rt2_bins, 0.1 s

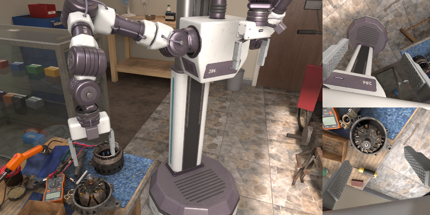R 266 -589 230, 0 1 -100, 0 100 1, 104. L 306 -47 472, 0 0 -100, 0 -100 0, 104. Camera 885 -658 711, -80 39 -46, 43 90 1

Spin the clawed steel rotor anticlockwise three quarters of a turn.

0 127 123 118 128 128 128 0 128 128 128 128 128 128 0
